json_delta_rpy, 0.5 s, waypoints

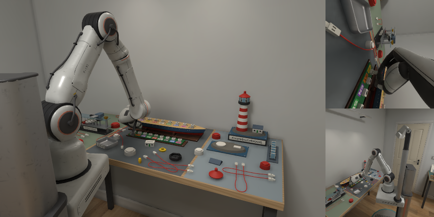R 653 -102 46, 72 -19 -67, 34 93 10, 0, tips 24 54 155, 26 78 158, 10 62 90, -14 59 81, -31 59 73. Base. Camera -574 -410 534, 95 11 -29, 11 -99 -2

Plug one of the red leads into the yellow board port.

{"arm": {"position": {"x": -0.8, "y": 0.5, "z": -12.4}, "rotation": {"roll": -0.1, "pitch": 0.6, "yaw": 0.0}, "thumb": {"thumb_x": 3.3, "thumb_y": 17.9, "thumb_z": -10.1}, "index": {"index_x": 4.1, "index_y": -19.9, "index_z": -11.5}, "middle": {"middle_x": 0.0, "middle_y": 2.0, "middle_z": -1.0}, "ring": {"ring_x": 0.0, "ring_y": 2.0, "ring_z": -2.0}, "little": {"little_x": 0.4, "little_y": 0.4, "little_z": -0.9}}, "base": {"forward": 0.0, "left": -0.1, "turn_left": 0.0}}
